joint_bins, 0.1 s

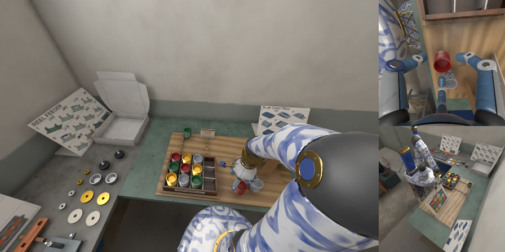R joints 6 1 -4 141 1 39 24, 325 -45 952, 0 1 -100, 82 -58 -1, 64, tips 0 -40 146, 35 20 146, -35 20 146. Torso joints 537. Base. Camera 22 157 1567, 73 6 -68, 8 -100 0

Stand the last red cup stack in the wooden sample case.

130 129 126 127 128 129 126 115 128 128 128 128 128 128 128 128 128 128 128 128 128
